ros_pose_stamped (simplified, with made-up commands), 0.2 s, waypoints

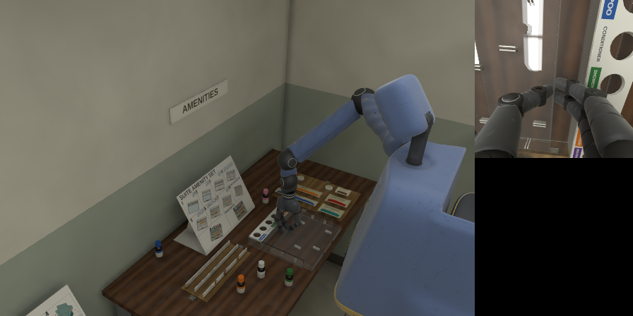R 577 -371 29, -5 1 -100, 100 0 -5, 0, tips 0 -11 175, 15 9 178, -15 9 178. Base. Camera -95 1083 1365, 47 -72 -52, -84 -55 0
pose: {position: {x: 0.5769, y: -0.3711, z: 0.0290}, orientation: {x: -0.706, y: -0.708, z: 0.012, w: 0.020}}
gripper: {position: 0.0000}
thumb: {thumb_x: 0.0000, thumb_y: -0.0107, thumb_z: 0.1752}
index: {index_x: 0.0152, index_y: 0.0092, index_z: 0.1781}
middle: {middle_x: -0.0152, middle_y: 0.0089, middle_z: 0.1782}
base: {forward: 0.0000, left: 0.0000, turn_left: 0.000}

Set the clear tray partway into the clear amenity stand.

pose: {position: {x: 0.5755, y: -0.3709, z: 0.0265}, orientation: {x: -0.706, y: -0.708, z: -0.019, w: -0.009}}
gripper: {position: 0.0005}
thumb: {thumb_x: 0.0000, thumb_y: 0.0132, thumb_z: 0.1610}
index: {index_x: 0.0152, index_y: -0.0022, index_z: 0.1737}
middle: {middle_x: -0.0152, middle_y: -0.0033, middle_z: 0.1734}
